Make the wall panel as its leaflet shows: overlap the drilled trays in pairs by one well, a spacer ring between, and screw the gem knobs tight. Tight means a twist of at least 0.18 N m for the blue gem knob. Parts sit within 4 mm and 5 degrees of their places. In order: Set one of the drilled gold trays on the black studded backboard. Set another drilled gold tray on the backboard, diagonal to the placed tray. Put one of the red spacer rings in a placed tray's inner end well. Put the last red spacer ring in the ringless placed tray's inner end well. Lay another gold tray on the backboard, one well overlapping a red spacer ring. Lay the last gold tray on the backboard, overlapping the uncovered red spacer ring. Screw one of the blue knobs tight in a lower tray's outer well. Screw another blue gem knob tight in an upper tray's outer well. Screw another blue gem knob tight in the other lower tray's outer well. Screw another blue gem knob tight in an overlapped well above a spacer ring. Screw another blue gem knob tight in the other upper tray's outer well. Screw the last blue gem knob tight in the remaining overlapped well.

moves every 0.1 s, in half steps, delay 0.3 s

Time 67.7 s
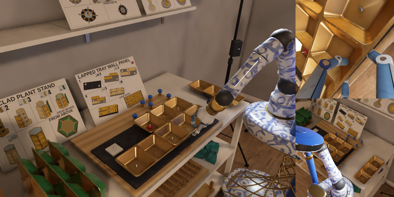C530 R559681499464586536561551439045t500501638i538523647m462524646e637571495

Rt500491503
Rt500488506
Rt500493504i499500500
Rt500495503
Rt500496502
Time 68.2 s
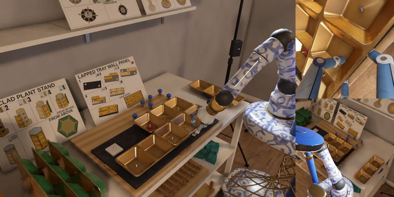C530 R559681499464586536561551439050t500492641i539523647m461524646e637571495

R503498499499500497500t500496502
R509492491493500492500t500497502
R516482485488500488500t500497502
R516472485484500486500t500500501
R514462489484500483500t500502498i500499499m500499500
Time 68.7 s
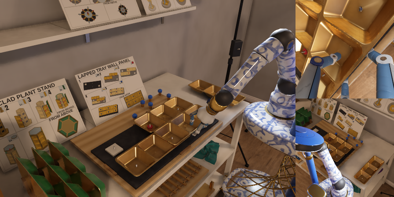C530 R560681499465587535561549438057t500481648i538523647m461524646e637571496

R511452501484500483500t500503498
R511448519485504484500
R521462550494522490500i501500500
R532486582503542499500
R541498601508550502500
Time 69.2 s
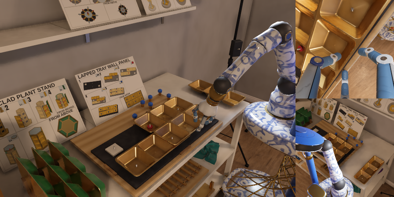C530 R564672496477595523566532433055t500482647i538522646m461523646e639566506

R544500609508552502500
R546500614510552502500e519488511
R547500617510552502500
R544498614510552502500
R544500614510554502500
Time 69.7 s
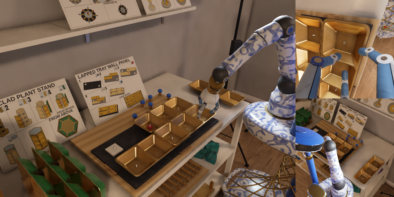C530 R574669520488594532536534413056t500482647i539522647m461523646e645561513

R546500614509552500500
R545500616510552498500
R543500615511552496500
R544500614511552496500
R546500614509552495500e466516520
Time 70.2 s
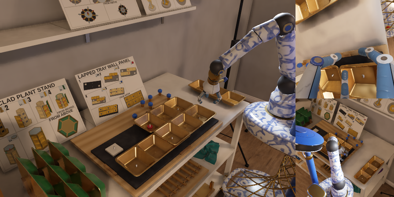C530 R587669551504591540492541409056t500482647i539522647m461523646e647559518

R545500616509552495500
R540504612511552496500
R539510605511550496500
R531528579508536497500
R519546549505518498500
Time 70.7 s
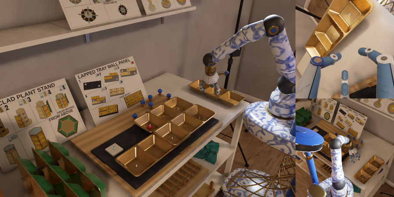C530 R600669581528588540453548426056t500482647i539522647m461523646e639563524

R509548524503506499500
R503538508
R500522500
hold
hold
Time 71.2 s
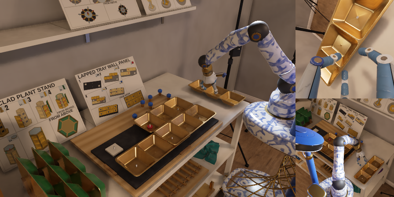C530 R606678596538585536438553441056t500482647i539522647m461523646e628571532

hold
R500514500
R502530501
R505538504
R506538507
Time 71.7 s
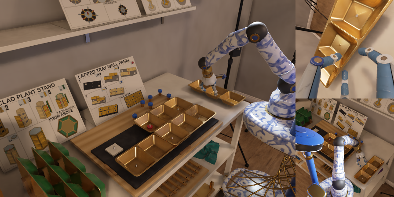C530 R606680596538585536439553441056t500482647i539522647m461523646e626572532

R512532512
R516524517e489514504
R518518517
R514516513
R509508509
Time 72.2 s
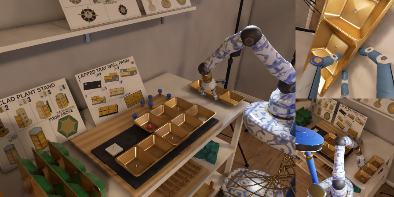C530 R608689598538585536439553441056t500482647i539522647m461523646e622577534

R504502502
hold
hold
Rt500506500i494497500m506496500
Rt500514494
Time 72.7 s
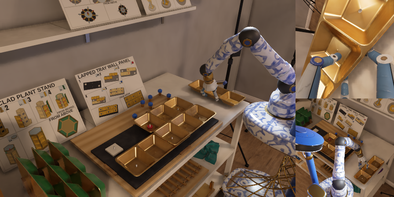C530 R610692601538585536439553441056t500482647i539522647m461523646e621578535

Rt500515492i495497500
Rt500515491
Rt500514490
Rt500512492
Rt500510492
Rt500510492i499499500m501499500
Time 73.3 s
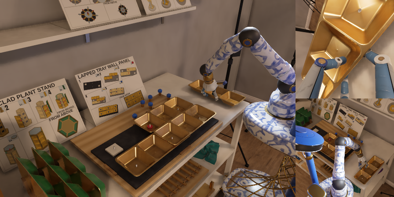C530 R610692600538585536439553441037t500498640i533519647m467519647e621578535

Rt500512488i499497500m502497500
Rt500510492i498494500m502495500
Ri498491500m502492500
Ri497490499m503490499
R500498500i496490499
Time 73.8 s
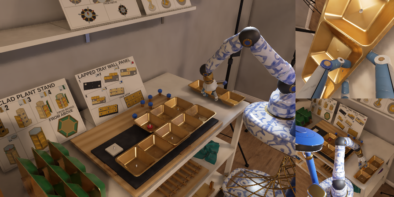C530 R610692600538585536439553441042t500509633i533522647m467522647e621578535

R500482500
R500462500
R502442501
R500430500
R500424500
R500426500
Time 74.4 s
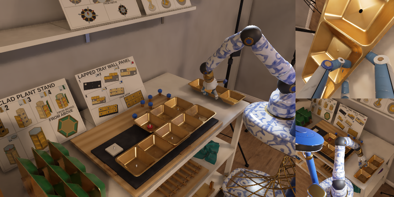C530 R610688600538585536439552441042t500509634i532521647m467521647e623576534

R499442502
R499462502
R500480500
hold
hold
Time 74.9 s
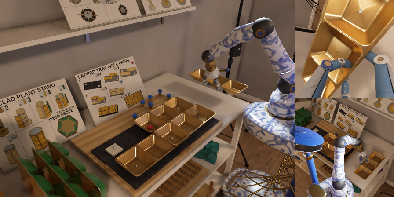C530 R610670600537585536438552441042t500509634i532521647m467521647e633567533

hold
hold
B500504500
B500508500
B500513500
B500517500
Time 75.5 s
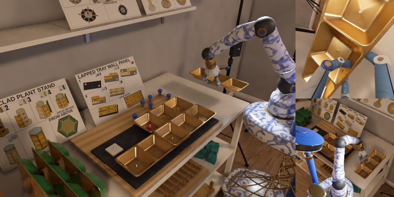C530 R610668600538585536438552441041t500508635i532520647m467521647e634566533

B500522500
B500526500
B500530500
B500533500
B500537500
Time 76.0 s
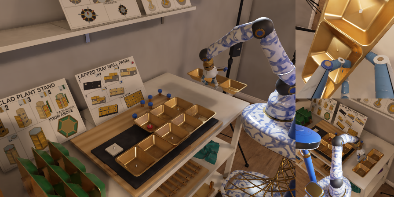C530 R605668595538585536438552441041t500509635i532521647m467521647e629566527

B500541500
B500544500
B500546500
B500548500
B500551500
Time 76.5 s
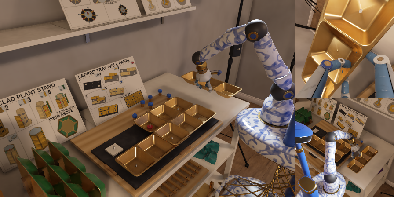C530 R592668582538585536438552441041t500509635i532521647m467521647e616566514

B500553500
B500554500
B501555500
B501556500
B500556500
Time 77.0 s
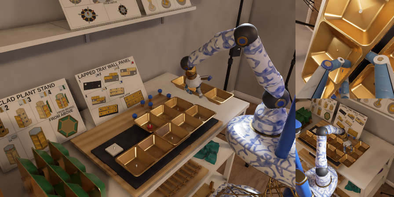C530 R573668563538585536439552441041t500508635i532520647m467521647e598566496

B500556501
B500555501
B500554500
B500554500
B500552500
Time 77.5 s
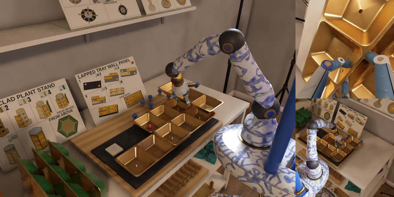C530 R552668542538585536439552441041t500509635i532521647m467521647e577566474

B500550500
B500548500
B500546500
B500542500
B500539500
